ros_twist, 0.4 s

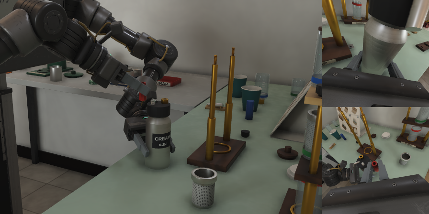R 581 -65 229, 55 61 -57, 74 -67 0, 17. L 584 16 46, 77 -54 -34, -58 -82 0, 66. Camera 1044 -827 454, -46 84 -29, 88 48 2

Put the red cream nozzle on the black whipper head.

right_twist: {linear: {x: 0.000, y: 0.010, z: 0.001}, angular: {x: 0.00, y: 0.00, z: 0.00}}
right_gripper: {position: 0.000}
left_twist: {linear: {x: 0.000, y: 0.000, z: 0.000}, angular: {x: 0.00, y: 0.00, z: 0.00}}
left_gripper: {position: 0.056}
